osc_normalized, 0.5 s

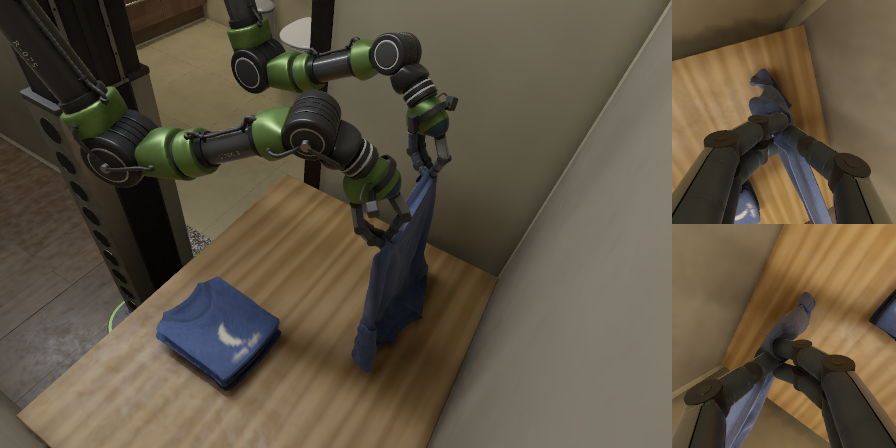R 656 -29 356, 31 0 -95, -79 -56 -25, 0, tips 0 -13 143, 12 -2 146, -12 -4 143. L 656 197 357, 31 0 -95, 88 -38 29, 0, tips 0 7 145, 12 -5 147, -12 -3 146. Base. Camera 800 -507 903, -30 61 -73, 85 52 9

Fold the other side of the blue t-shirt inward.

[-0.257, -0.002, -0.251, -0.013, -0.037, 0.046, 1.00, 0.000, 0.000, 0.000, 0.000, 0.000, 0.000, 0.000, 0.000, 0.000, -0.263, -0.001, -0.259, 0.008, -0.024, -0.023, 1.00, 0.000, 0.000, 0.000, 0.000, 0.000, 0.000, 0.000, 0.000, 0.000, 0.000, 0.000, 0.000]
